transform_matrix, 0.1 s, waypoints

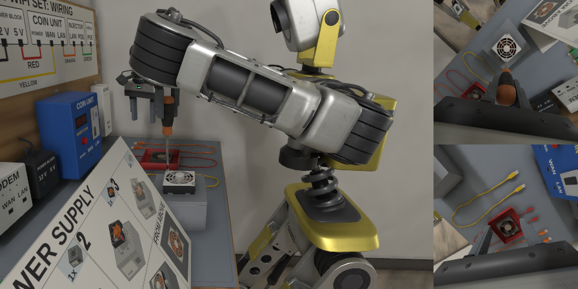R 475 -295 203, 0 0 -100, 94 -34 0, 60. L 366 -74 279, 1 -1 -100, 81 59 0, 29. Base. Camera 278 616 447, -6 -94 -34, -100 4 6
right matrix: 0.344 0.939 0.000 0.475 0.939 -0.344 0.000 -0.295 0.000 0.000 -1.000 0.203; gripper: 0.060
left matrix: -0.591 0.807 0.012 0.366 0.807 0.591 -0.012 -0.074 -0.017 0.002 -1.000 0.279; gripper: 0.029
base: 0.000 0.000 0.000

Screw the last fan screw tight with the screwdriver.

right matrix: 0.340 0.940 -0.001 0.474 0.940 -0.340 0.001 -0.295 0.001 -0.002 -1.000 0.203
left matrix: -0.619 0.786 0.018 0.367 0.785 0.619 -0.020 -0.075 -0.027 0.002 -1.000 0.284; gripper: 0.000
